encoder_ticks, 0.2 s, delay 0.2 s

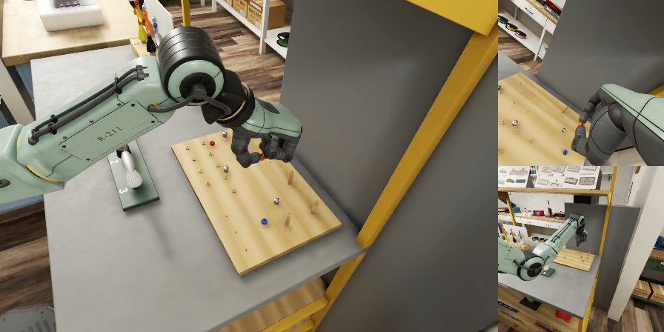R joints 27 32 88 10 -82 -14, 711 -266 160, 3 -1 -100, 98 -20 3, 0, tips 23 42 128, 25 68 130, 8 54 76, -13 52 68. Torso joints 720. Base. Camera 408 -553 570, 48 51 -72, 77 -64 6
2358,2411,3047,2157,1114,1891,0,23,42,128,25,68,130,8,54,76,-13,52,68,720,0,0,2048

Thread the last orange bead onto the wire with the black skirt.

2292,2323,3237,2143,1009,1930,0,23,47,126,26,62,128,8,54,76,-13,52,68,720,0,0,2048
